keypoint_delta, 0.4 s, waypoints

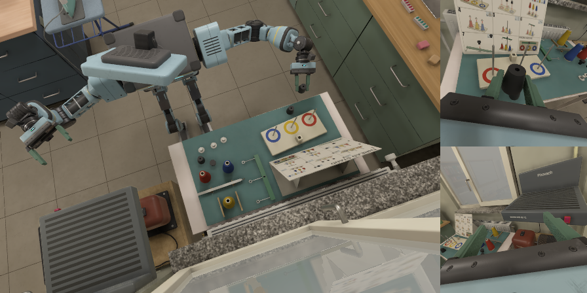R -662 819 254, 73 7 -68, -68 2 -73, 110. L 320 1105 629, -2 42 -91, -100 0 2, 38. Base. Camera 2037, -7 95 29, 100 7 0

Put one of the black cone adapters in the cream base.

R500500500 L500500500538500500463500501 B512471511
